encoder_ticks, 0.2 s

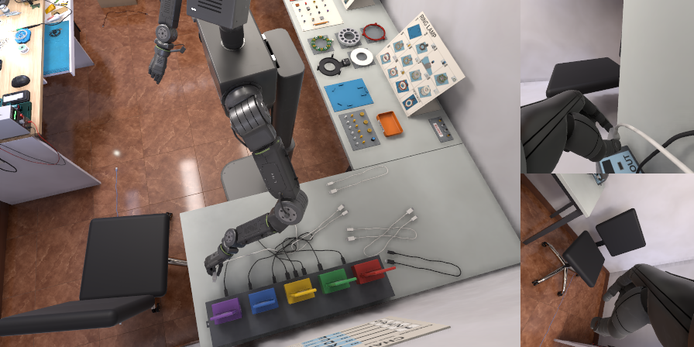R joints 2 101 -55 128 144 7 -114, 336 -340 1039, 39 -18 -90, 42 91 0, 15, tips 13 20 105, 13 59 105, 6 37 62, -8 34 55, -18 33 50. L joints -23 50 -18 81 130 26 -120, 346 518 845, 21 67 -71, -96 30 -1, 6, tips 12 -26 105, 13 -50 105, 5 -38 53, -9 -36 47, -18 -35 43. Torso joints 930. Base. Camera 187 657 2103, -11 -36 -93, -95 32 -1
2072,3200,1426,3506,3687,2123,749,15,13,20,105,13,59,105,6,37,62,-8,34,55,-18,33,50,1788,2613,1839,2969,3524,2347,679,6,12,-26,105,13,-50,105,5,-38,53,-9,-36,47,-18,-35,43,930,0,0,2048

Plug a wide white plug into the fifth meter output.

2075,3200,1422,3506,3685,2123,751,15,13,20,105,13,59,105,6,36,61,-8,34,55,-18,33,49,1875,2586,1814,2882,3620,2385,634,0,15,-40,100,16,-37,101,5,-38,54,-9,-35,47,-18,-35,43,930,0,0,2048
